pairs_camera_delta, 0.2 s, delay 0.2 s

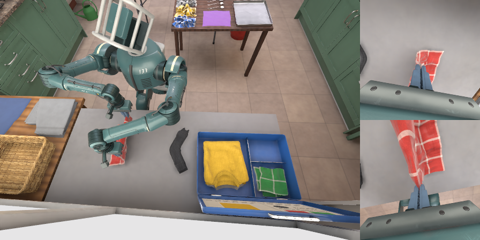R -303 -28 915, 5 47 88, -100 -4 7, 2. L -316 170 816, 4 46 89, -100 -4 6, 2. Base. Camera 1725, -5 -46 -89

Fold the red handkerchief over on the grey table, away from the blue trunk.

R: position x=+54 y=+16 z=+29 rotation rx=+0.4 ry=+0.3 rz=-0.2 grip=-2 | L: position x=+52 y=+18 z=+28 rotation rx=-0.1 ry=+0.0 rz=-0.2 grip=-2
